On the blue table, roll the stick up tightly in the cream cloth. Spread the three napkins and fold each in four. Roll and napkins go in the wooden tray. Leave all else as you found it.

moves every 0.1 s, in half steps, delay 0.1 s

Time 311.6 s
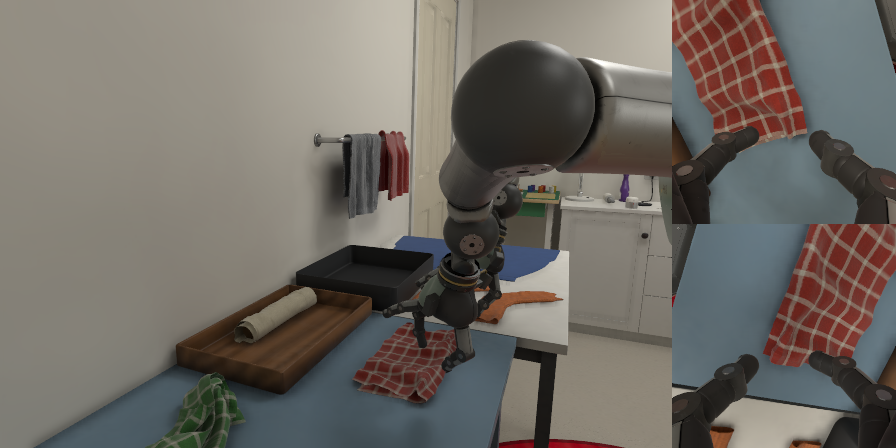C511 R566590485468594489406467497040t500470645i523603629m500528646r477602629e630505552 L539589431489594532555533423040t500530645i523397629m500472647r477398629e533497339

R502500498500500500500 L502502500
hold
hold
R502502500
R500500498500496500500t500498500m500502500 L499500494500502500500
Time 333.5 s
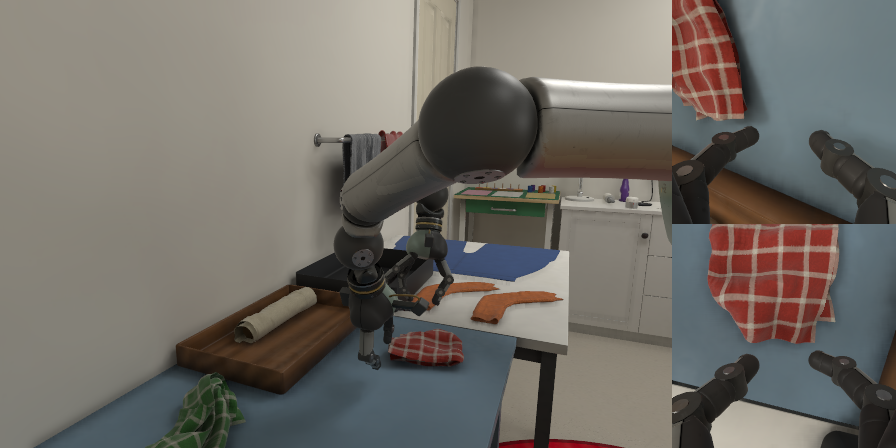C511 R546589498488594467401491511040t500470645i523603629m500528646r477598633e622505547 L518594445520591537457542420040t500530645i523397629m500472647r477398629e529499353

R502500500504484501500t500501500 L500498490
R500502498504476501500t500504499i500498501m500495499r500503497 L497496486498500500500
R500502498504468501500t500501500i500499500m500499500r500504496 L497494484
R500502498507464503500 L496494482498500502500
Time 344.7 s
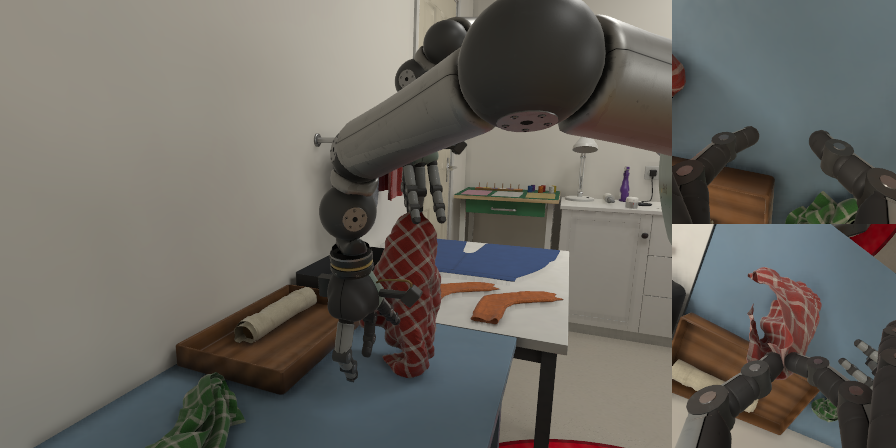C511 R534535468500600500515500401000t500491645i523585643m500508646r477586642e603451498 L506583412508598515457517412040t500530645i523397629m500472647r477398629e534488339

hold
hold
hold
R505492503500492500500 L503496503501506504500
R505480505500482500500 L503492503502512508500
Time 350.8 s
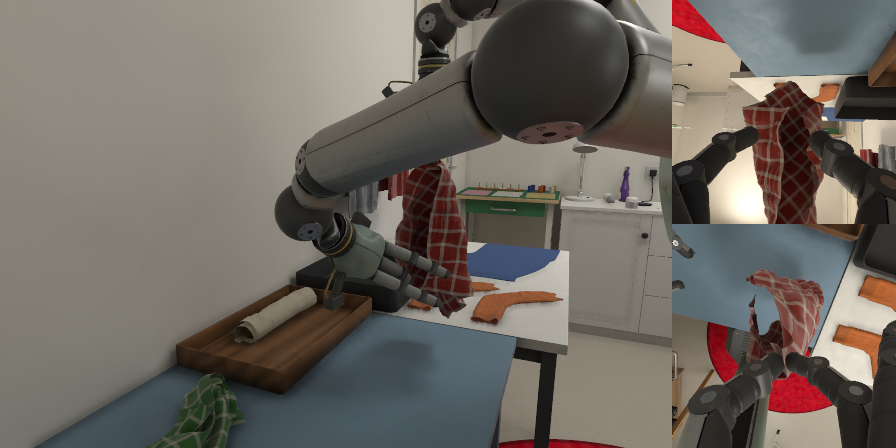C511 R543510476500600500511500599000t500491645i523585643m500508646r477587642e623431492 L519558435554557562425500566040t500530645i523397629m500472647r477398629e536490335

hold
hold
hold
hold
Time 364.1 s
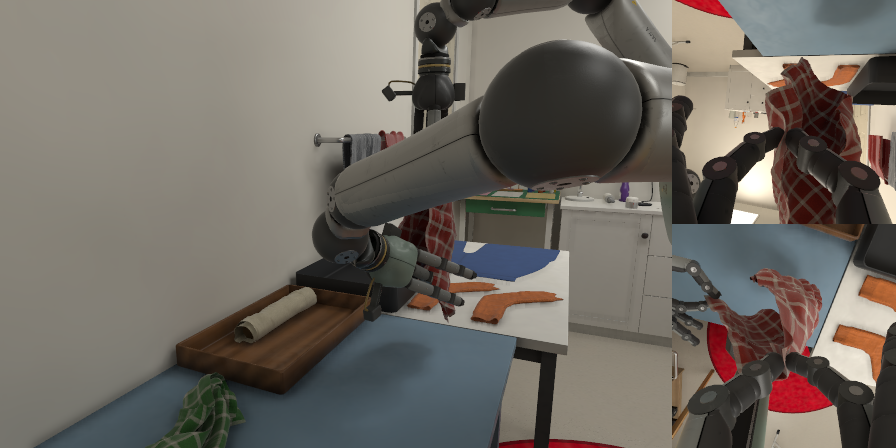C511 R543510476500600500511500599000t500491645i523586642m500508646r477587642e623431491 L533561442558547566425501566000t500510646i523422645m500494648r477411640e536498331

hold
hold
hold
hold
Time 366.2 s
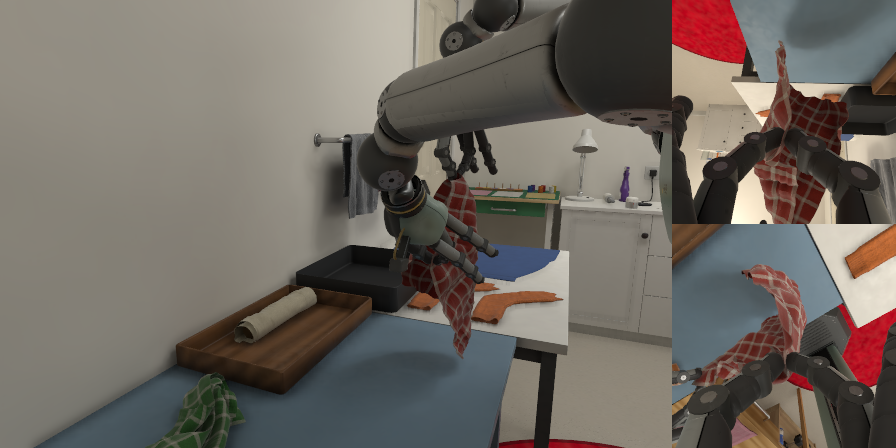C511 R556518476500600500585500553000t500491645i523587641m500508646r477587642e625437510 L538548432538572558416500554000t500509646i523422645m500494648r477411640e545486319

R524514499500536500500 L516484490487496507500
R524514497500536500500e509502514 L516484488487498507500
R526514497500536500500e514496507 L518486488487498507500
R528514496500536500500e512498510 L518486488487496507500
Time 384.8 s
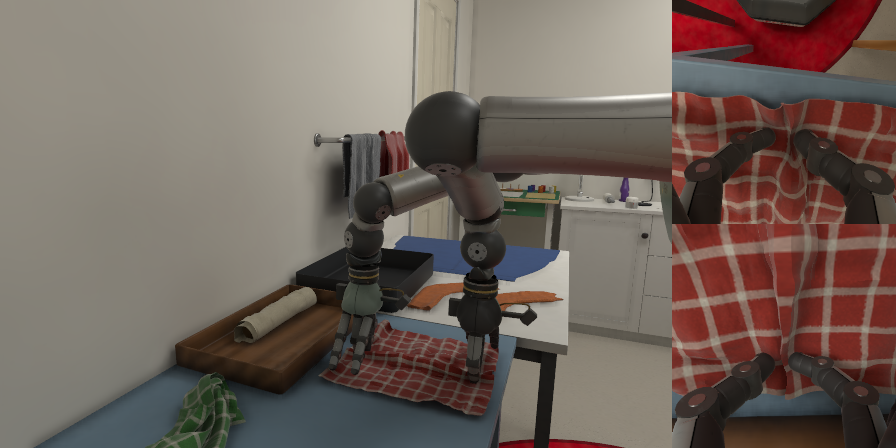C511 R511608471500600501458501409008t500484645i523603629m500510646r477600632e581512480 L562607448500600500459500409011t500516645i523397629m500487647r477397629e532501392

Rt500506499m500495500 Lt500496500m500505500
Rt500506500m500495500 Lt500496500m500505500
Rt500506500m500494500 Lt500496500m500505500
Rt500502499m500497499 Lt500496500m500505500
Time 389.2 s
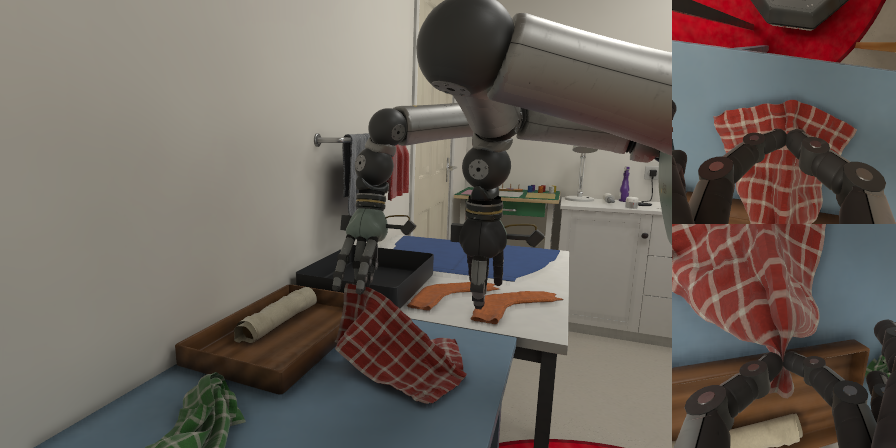C511 R510572470490597476460474412000t500490645i523577645m500506648r477578645e589491508 L562571446503600507459508409000t500510644i523411639m500495646r477411639e533478377

Li500499499
Lt500498500
Lr500499500
hold
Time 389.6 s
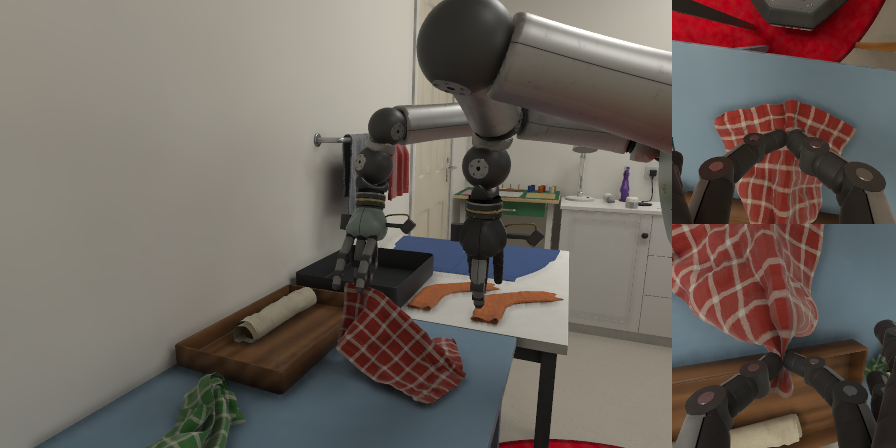C511 R510572470490597476460474412000t500490645i523577645m500506648r477578645e589492508 L561571446503600507459508409000t500510645i523410638m500495646r477409638e533478377

Li500499500
Lr500500499
R502500500 Lr500498499
L500502502t500498499
R504502499 L497514503t500505500i500497498m500495500r500496497
L493528506498498500500t500517501i500492494m500481501r500494495
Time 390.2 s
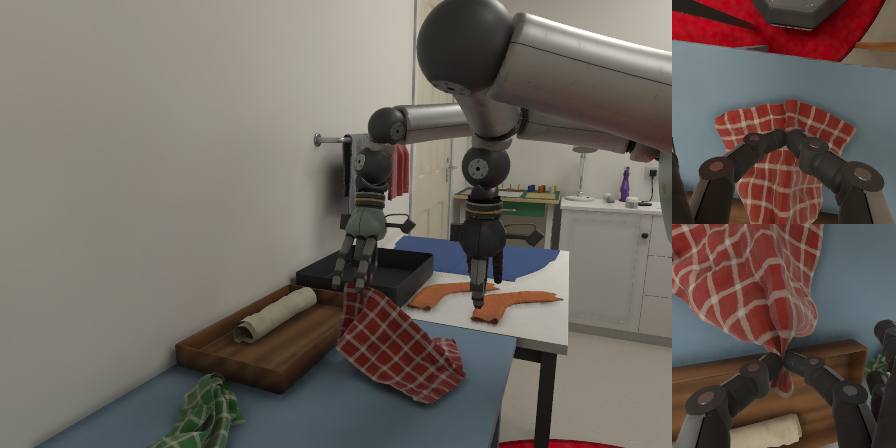C511 R510572470490597476460474412000t500490645i523577645m500506648r477578645e588492508 L561572447503600507459507409000t500511645i523409638m500495646r477406637e532479377

R504504499 L488544511497494503500t500521501i500490492m500471501r500495496
R504506501 L485554515495494503500t500523500i500491493m500474501r500493495
R504506501 L483560514495494503500
R504506499 L483560514495494503500r500496496
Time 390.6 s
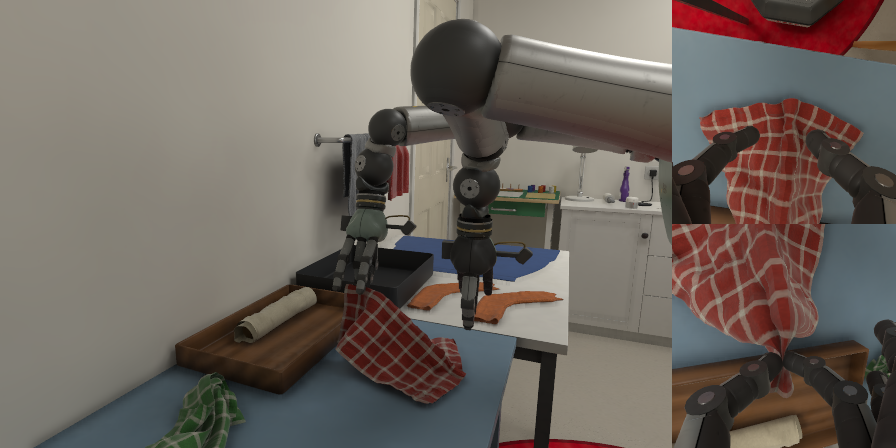C511 R511573470490597476460474412000t500490645i523577645m500506648r477578645e589492508 L557583450501600503463503407047t500532645i523398630m500468647r477402633e532485384

R503506497 L484560512495494503500r500496496
R504506499 L484556512497494503500e502526528
R506506499 L488548509e502520520
R506506499 L490540508
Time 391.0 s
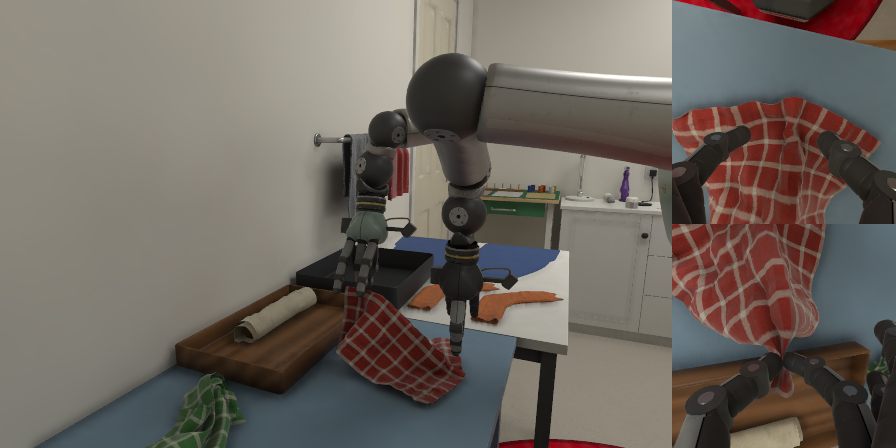C511 R511574470490597476460474412000t500490645i523577645m500506648r477578645e589493509 L553595452500600500467500406054t500537645i523397629m500465647r477398630e532492390

R504506499 L491532506
R504504499 L495526503r500499500
L497520503
R504502499 L498512502
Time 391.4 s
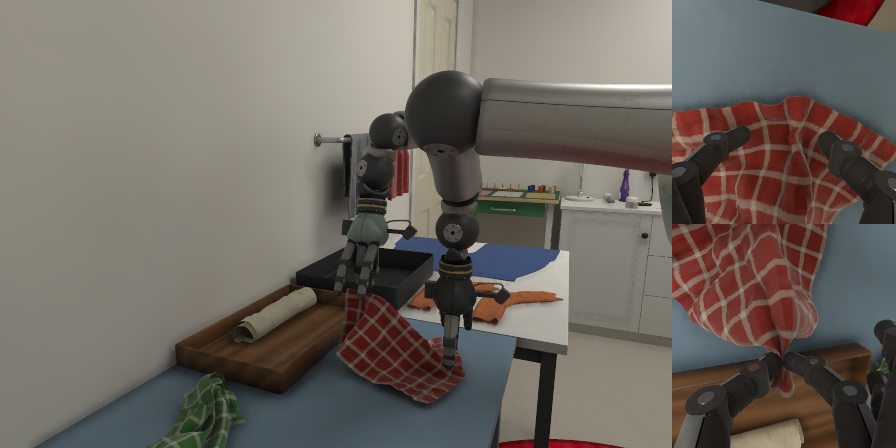C511 R511575470490597476460474412000t500490645i523577645m500506648r477578645e589493509 L551601453500600500467500406054t500537645i523397629m500465647r477397629e532496391

hold
L502502500
hold
hold
L501510496
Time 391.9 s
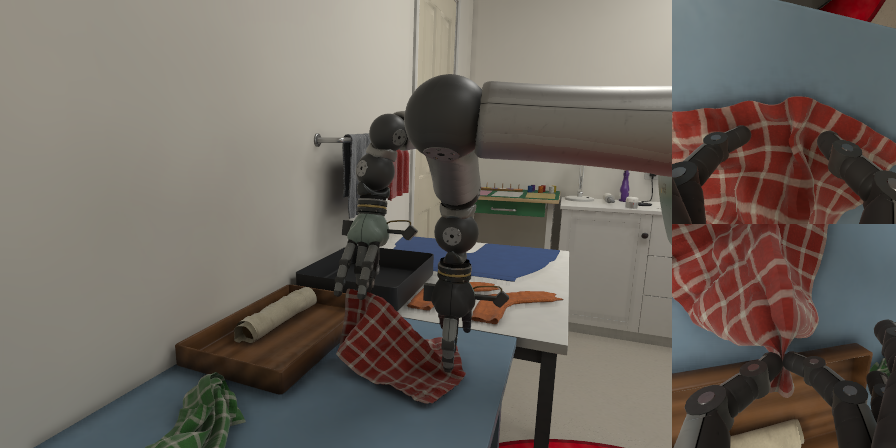C511 R511575470490597476460474412000t500490645i523577645m500506648r477578645e589493509 L551602453500600500467500406054t500537645i523397629m500465647r477397629e532496391

L501520494498498500500
L501524496
L502520500
R504500499 L502516500
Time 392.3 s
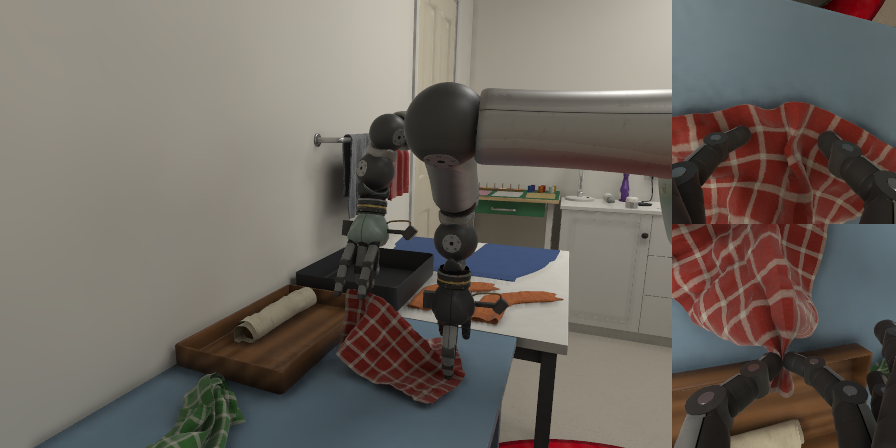C511 R511575470490597476460474412000t500490645i523577645m500506648r477578645e589493509 L551606453500600499468499405054t500537645i523397629m500465647r477397629e532499392

L502514500
L502510500
L502508500
hold
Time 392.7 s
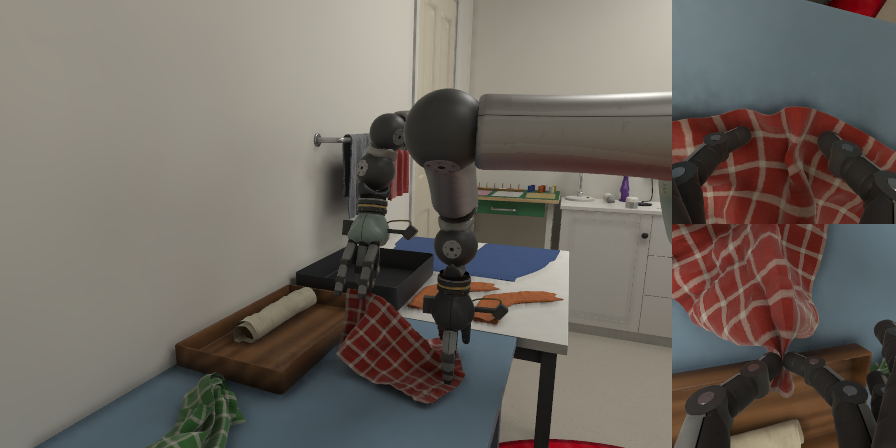C511 R511575470490597476460474412000t500490645i523577645m500506648r477578645e589493509 L551607453500600500468500405053t500537645i523397629m500466646r477397629e532500392

Lm500499500
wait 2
L502506498t500497500m500503500
L501506496t500495500m500504500
hold
L501506496t500495500m500504501
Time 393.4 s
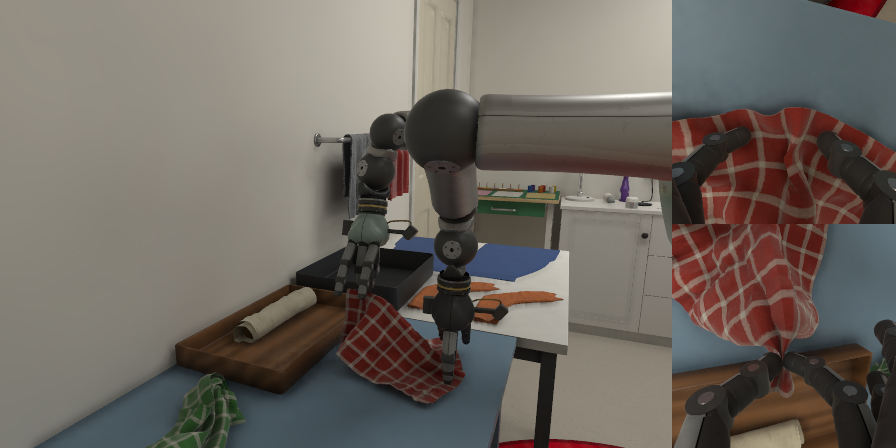C511 R511575470490597476460474412000t500490645i523577645m500506648r477578645e589493509 L551608453500600500468500405051t500535645i523397629m500467646r477397629e532500392

L501506496t500495500m500504501
L501506496m500504501
L501506494t500495500m500505500
Lt500495500
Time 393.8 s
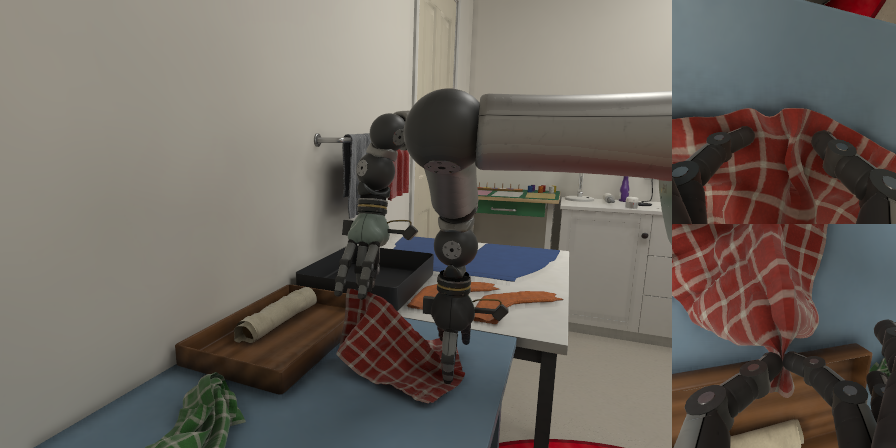C511 R511575470490597476460474412000t500490645i523577645m500506648r477578645e589493509 L551607452500600500468500405044t500531645i523397629m500469646r477397629e531500391

L501506494t500495500m500505500
L501506496t500495500
L501506496t500495500m500504500
Lt500495500m500504500
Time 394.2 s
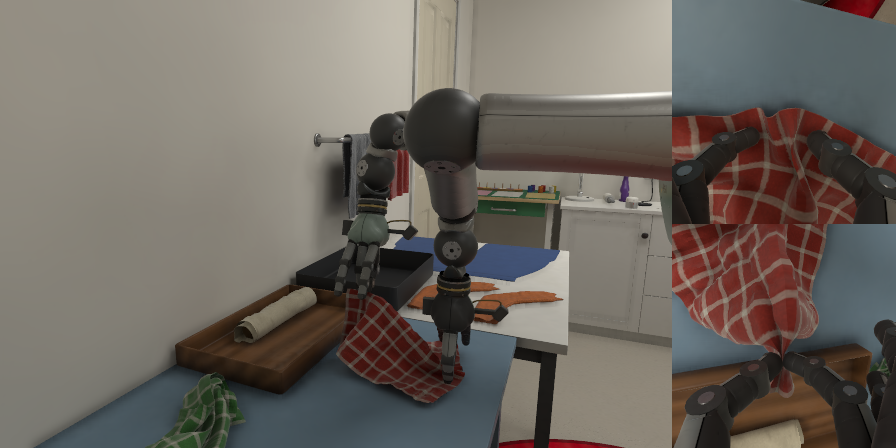C511 R511575470490597476460474412000t500490645i523577645m500506648r477578645e589493509 L551607451500600500468499405036t500527645i523397629m500473646r477397629e531500391

L501506496m500504500
L501506496t500496500m500504500
L501506496t500496500m500504500
Lt500496501m500504501
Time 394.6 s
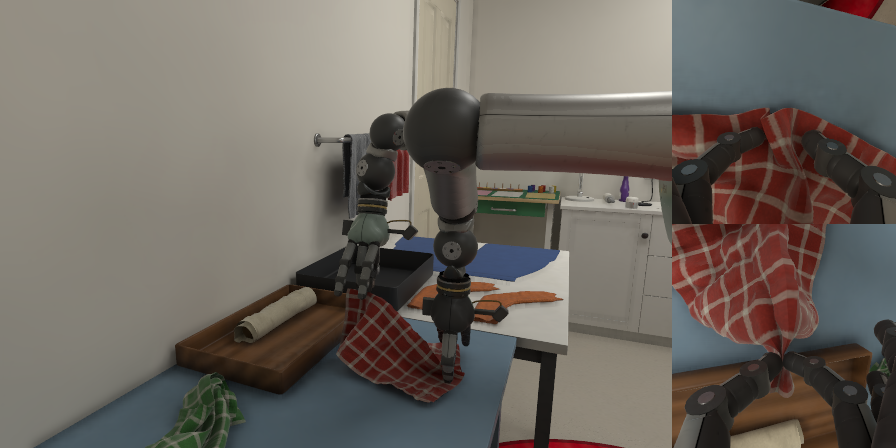C511 R511575470490597476460474412000t500490645i523577645m500506648r477578645e589493509 L550608451500600499468499405028t500523645i523397629m500477646r477397629e531500390

L501506496t500496501
Lt500496500m500504500
L501506496t500495500m500505500
Lt500495500m500505500
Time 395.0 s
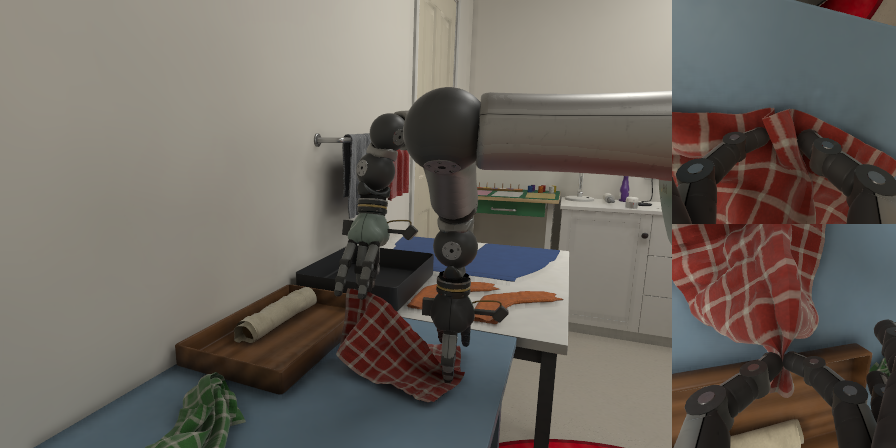C511 R511575470490597476460474412000t500490645i523577645m500506648r477578645e589493509 L550607450500600499468499405021t500520645i523397629m500481646r477397629e531500389

L502506498t500495500m500504500
Lt500495500m500504500
Lt500496500m500504500
Lt500496500m500504500
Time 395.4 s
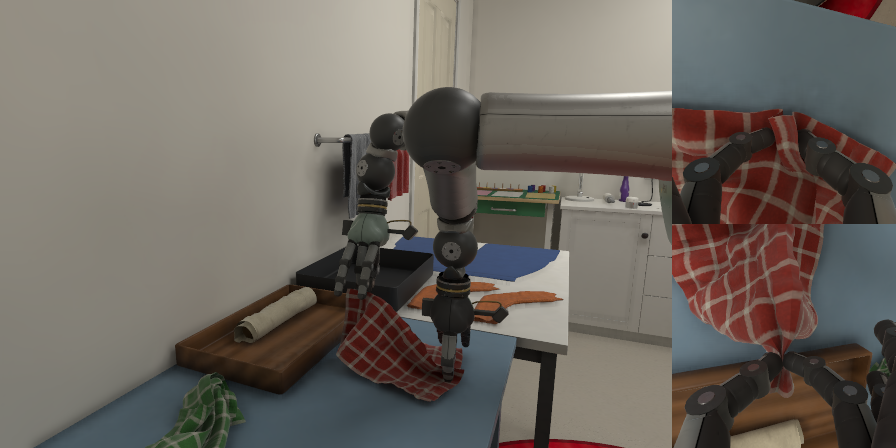C511 R511575470490597476460474412000t500490645i523577645m500506648r477578645e589493509 L550607450500600499468499405011t500514645i523397629m500486646r477397629e531500389

Lt500496500m500504500
Lt500496500m500504500
Lt500496500m500504500
Lt500496501m500504501
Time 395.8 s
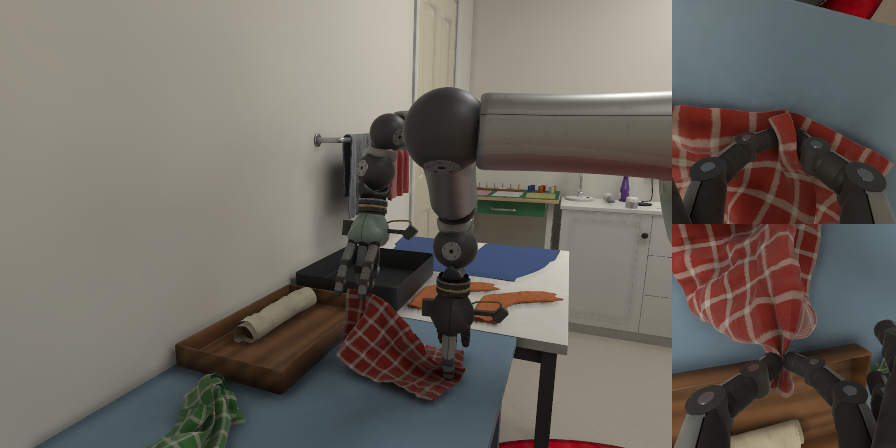C511 R511575470490597476460474412000t500490645i523577645m500506648r477578645e589493509 L550607450500600499468499405002t500510644i523397629m500490646r477397629e531500389

Lm500504500
Lt500501500m500505500
Lt500497499m500505498
Lt500492497i500502502m500512495r500503503
L502502498t500488495i500506505m500517492r500506505
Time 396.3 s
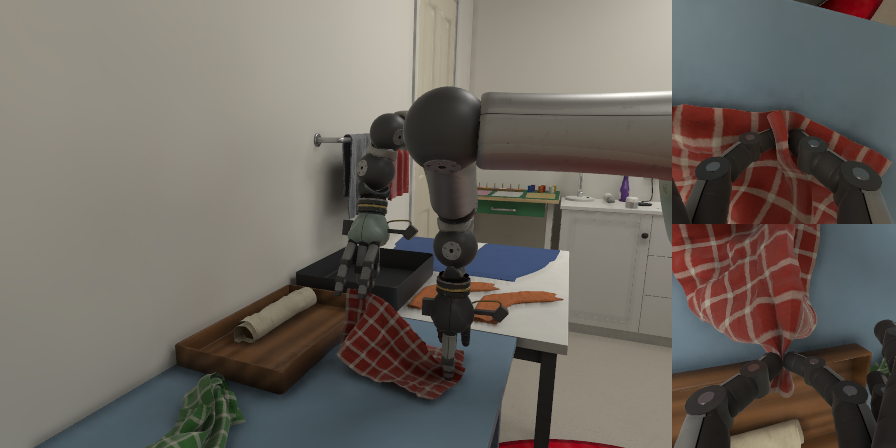C511 R511575470490597476460474412000t500490645i523577645m500506648r477578645e589493509 L550607450500600500467499405001t500510645i523397629m500492647r477397629e531500389

R502500500 L504492499t500488495i500507506m500517492r500506505
R502496500 L506476499502502498500i500507505r500506505
R504494499 L508462498i500506505r500506505e499468488
R504496499 L511456496504502499500i500507505r500506505e501464487
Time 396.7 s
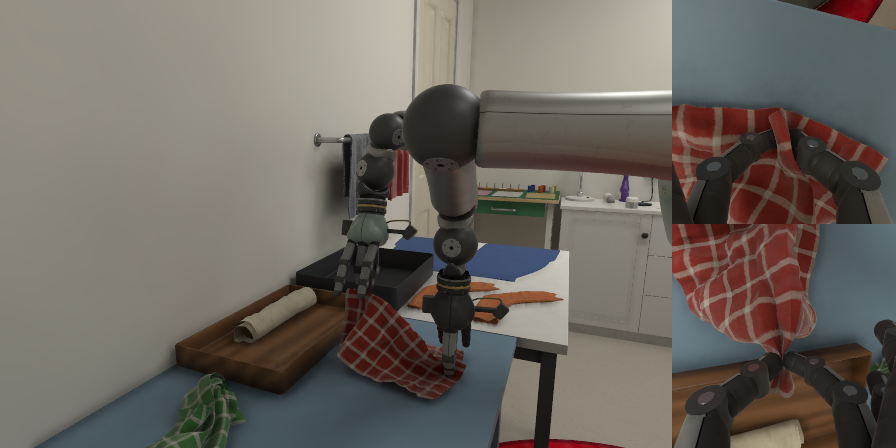C511 R511574470490597476460474412000t500490645i523577645m500506648r477578645e589493509 L551604449501600500467500406000t500509645i523405635m500492647r477404634e531496387

R502498500 L515454495504502499500i500507504r500507505
R500498500 L517454494504502499500i500505503
R502500500 L517456494504504499500
R502498502 L517456494504504499500r500502501
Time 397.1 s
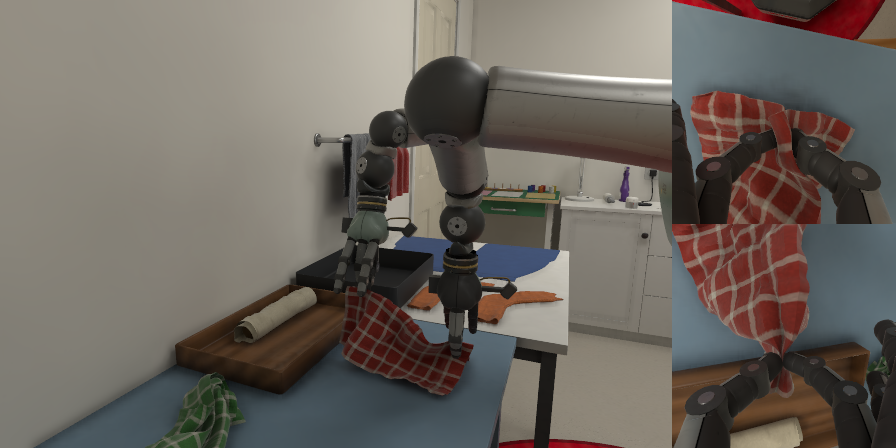C511 R511573470490597476460474412000t500490645i523577645m500506648r477578645e589492509 L554593448501600503465503406000t500509645i523415643m500492647r477410640e531490383

R502498502 L518456496r500502501
R502496502 L518456496502502498500r500503501
L518458496502504498500r500504502
R500498500 L516458497502504500500r500504502
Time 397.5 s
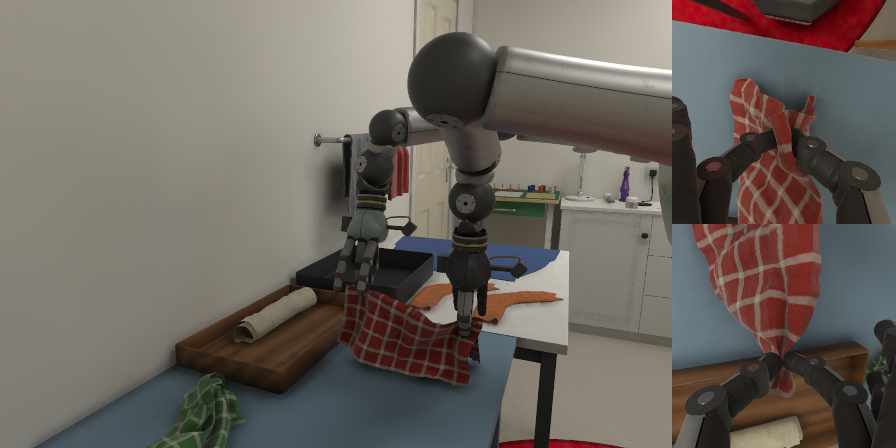C511 R511572470490597476460474412000t500490645i523577645m500506648r477578645e589492509 L557583447502600505463506407000t500509645i523416643m500492647r477414641e531485380

L518458496500504500500r500506503
R502498500 L516462497500504500500e507470494
L514468499r500504502e507472494
L510476500500502500500r500503501
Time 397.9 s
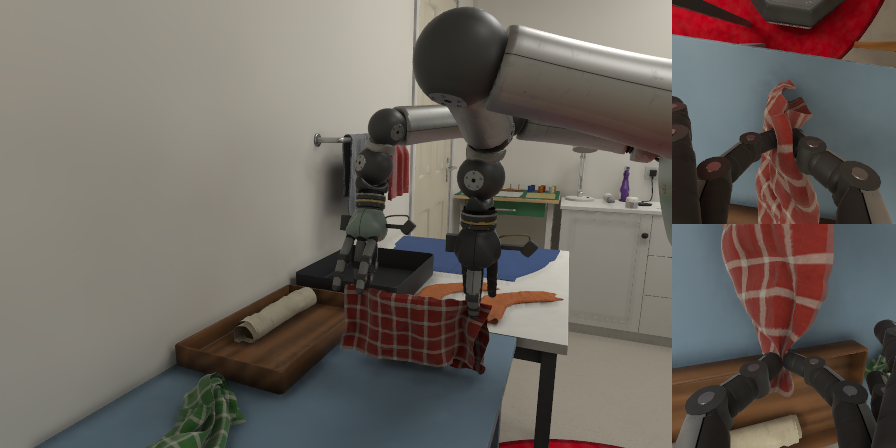C511 R510572470490597476460474412000t500490645i523577645m500506648r477578645e588492508 L560574447502600506460506409000t500509645i523416643m500492647r477419644e532479378

R502500502 L508486500r500503501
L506492501
L504498499
hold
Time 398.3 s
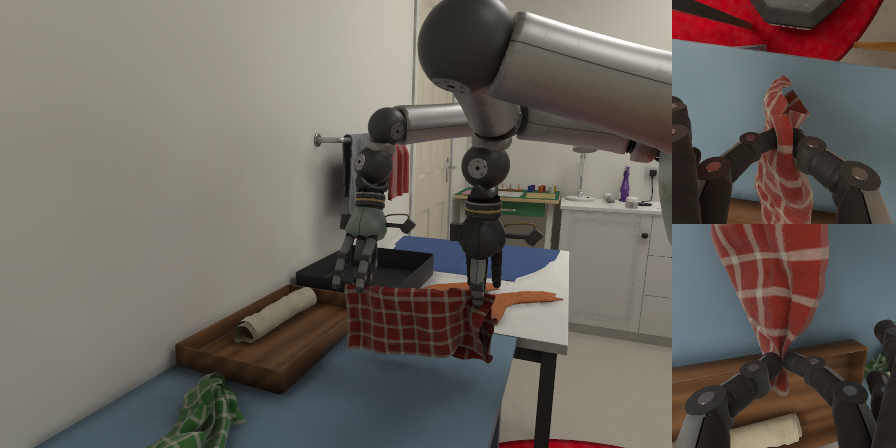C511 R510572470490597476460474412000t500490645i523577645m500506648r477578645e588492508 L561571447503600506460506409000t500509645i523416643m500492647r477422645e533477378

hold
hold
hold
hold
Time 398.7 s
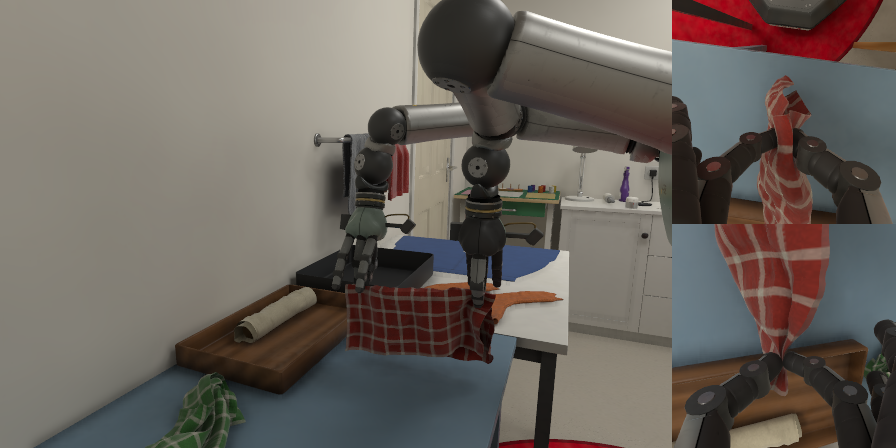C511 R510572470490597476460474412000t500490645i523577645m500506648r477578645e588492508 L561571447503600506460506409000t500509645i523416643m500492647r477423645e533477378

hold
hold
hold
hold
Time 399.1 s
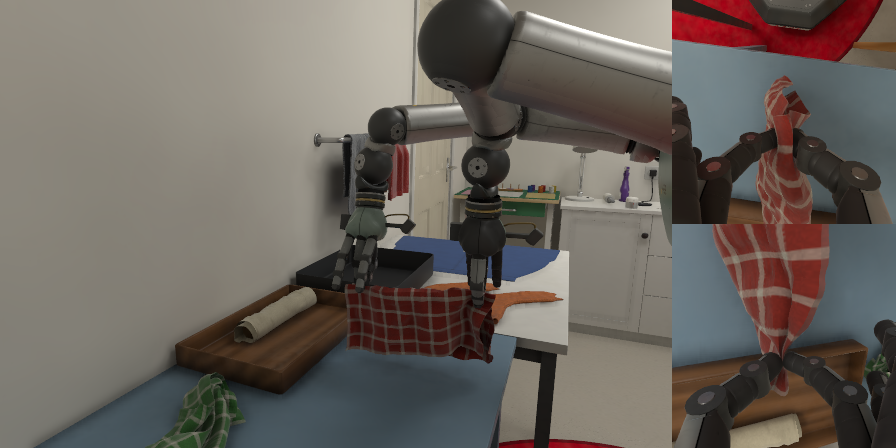C511 R510572470490597476460474412000t500490645i523577645m500506648r477578645e588492508 L561571447503600506460506409000t500509645i523416643m500492647r477423645e533477378

hold
hold
R498498490502502500500 L500498490500502500500
R492494479 L495494478
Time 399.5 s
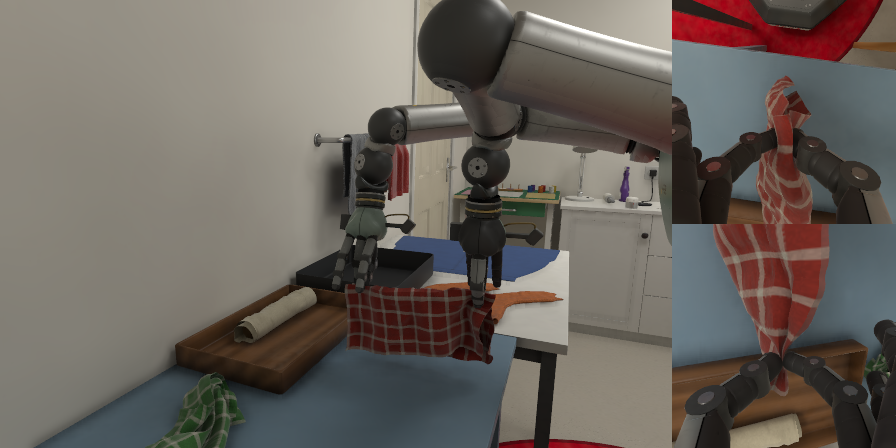C511 R510572470490597477459475412000t500490645i523577645m500506648r477578645e588492507 L561571446503600506459506409000t500509645i523416643m500492647r477423645e533477377

R488492470506504499500 L491494465502504500500
R486496470506506499500 L492498461500506500500
R494512491495504503500e497506497 L500514480
R508530519483502508500e519522559 L508530507
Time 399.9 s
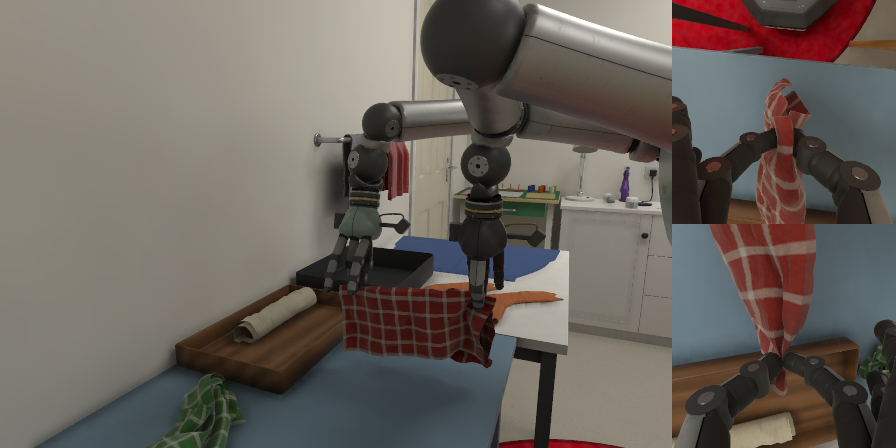C511 R507571464489597478457475413000t500490645i523577645m500506648r477578645e586491501 L559571439503600506456507410000t500509645i523416643m500492647r477423645e532478370

R519538541482500510500e533528587 L514536526
R524534544484500510500e535530578 L517532531
R525528540485500507500 L518528529
R524524536485500507500 L518526527
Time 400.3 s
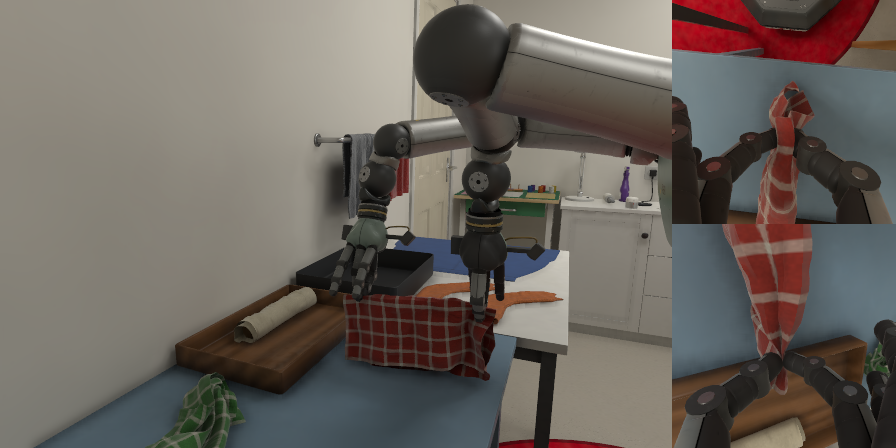C511 R511579473483592466459462417000t500490645i523577645m500506648r477578645e593498519 L562578445503600505456506410000t500509645i523416643m500492647r477423645e532482378

R522526538487500507500 L516526527502500500500
R521528541491500504500 L516528529
R523530540491500504500 L516528529502500500500e503512532
R525530540491500504500 L516528529504500499500e505512532
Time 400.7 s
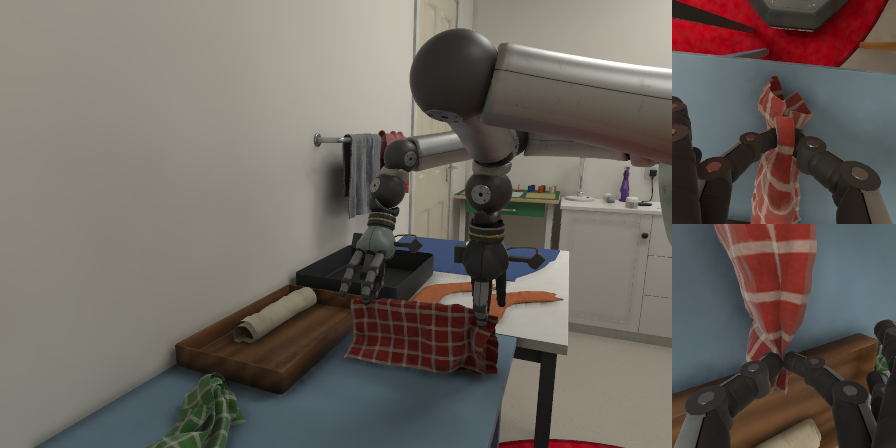C511 R515584481479589458460453421000t500490645i523577645m500506648r477578645e601504530 L565584452504600506456507410000t500509645i523416643m500492647r477423645e532486386

R523528540491500504500 L516528529
R522530536493500504500 L516530527502500500500
R520532537493500504500 L516532529
R520532537493500504500 L514530530502500500500
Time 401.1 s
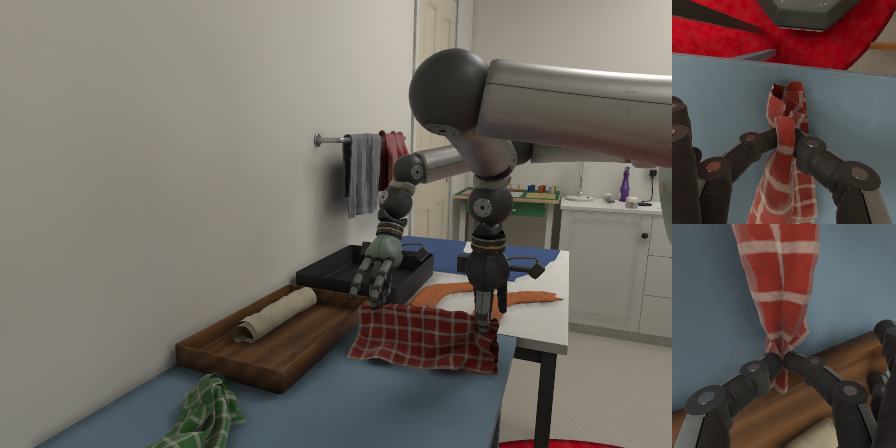C511 R520591490477585453462448424000t500490645i523577645m500506648r477578645e608509537 L569590459504600508456509410000t500509645i523416643m500492647r477423645e533490394

R520530537495500503500 L514532530504500499500
R520532537495500503500 L516532529
R520532535 L518532529
R522532534498500502500 L517530531
